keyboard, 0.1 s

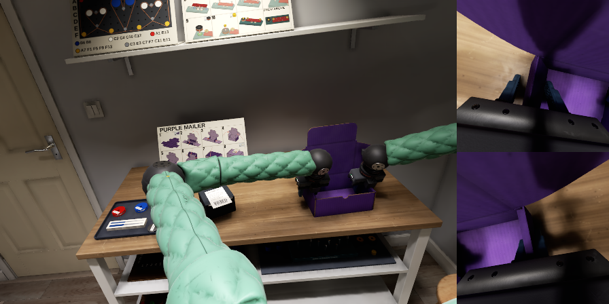R 450 650 839, -1 92 40, 100 -1 6, 9. L 245 634 826, -2 91 42, 100 0 6, 50. Base. Camera 675, -5 45 89, 99 11 0

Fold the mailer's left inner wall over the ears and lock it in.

R> x1 L> r1 x40
